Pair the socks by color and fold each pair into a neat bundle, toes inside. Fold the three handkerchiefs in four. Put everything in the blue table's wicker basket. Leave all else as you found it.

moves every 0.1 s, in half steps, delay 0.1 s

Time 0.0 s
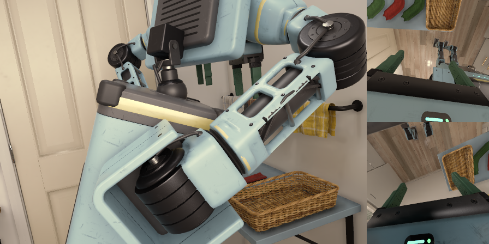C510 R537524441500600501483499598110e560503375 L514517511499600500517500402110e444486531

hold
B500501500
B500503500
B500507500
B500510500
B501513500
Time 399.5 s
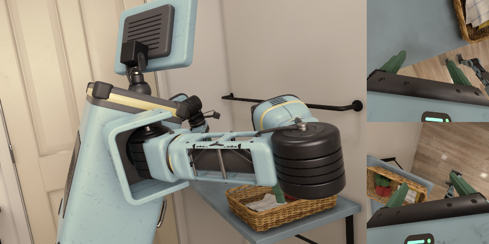C510 R558590438519598507444517419101e541541358 L514592553525596509475515404101e453550609

done
